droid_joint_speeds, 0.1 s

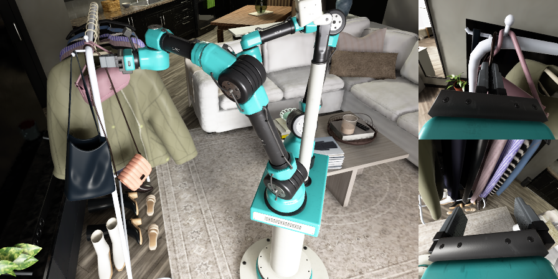R joints -20 -12 124 84 -22 46, 459 -217 831, 95 6 -31, 24 -78 57, 94. L joints -21 13 78 69 -56 86, 665 313 1033, 80 59 8, 59 -80 -2, 5. Camera -84 1087 1360, 35 -75 -56, -92 -38 -7

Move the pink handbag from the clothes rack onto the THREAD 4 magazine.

[0.00, 0.00, 0.00, 0.00, 0.00, 0.00, 0.00, 0.00, 0.00, 0.00, 0.00, 0.00, 0.00, 0.98]
